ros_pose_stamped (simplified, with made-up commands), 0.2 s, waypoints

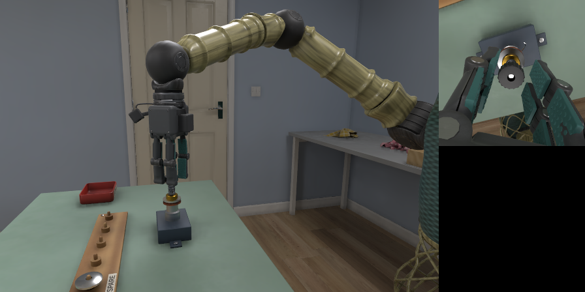R 866 -134 138, 0 -1 -100, -58 -81 1, 38. Camera 931 462 313, -28 -94 -19, -96 28 0
pose: {position: {x: 0.8656, y: -0.1338, z: 0.1382}, orientation: {x: 0.952, y: -0.305, z: 0.001, w: 0.005}}
gripper: {position: 0.0384}

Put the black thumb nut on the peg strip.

pose: {position: {x: 0.8648, y: -0.1339, z: 0.1389}, orientation: {x: 0.853, y: -0.522, z: 0.000, w: 0.005}}
